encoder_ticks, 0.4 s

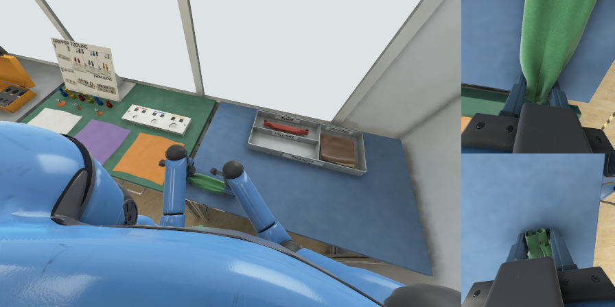R joints -48 9 94 0 -102 138, 352 90 14, 0 0 -100, -100 0 0, 38. L joints 19 -10 114 0 -104 -109, 357 313 14, 1 0 -100, -100 -1 -1, 37. Torso joints 715. Base. Camera 95 20 805, 49 15 -86, 29 -96 0
1497,2146,3114,2045,883,3624,38,2270,1938,3344,2051,866,807,37,715,0,0,2048

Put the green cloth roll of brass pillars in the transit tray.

1496,2147,3112,2046,884,3625,36,2268,1937,3345,2051,866,809,36,715,0,0,2048
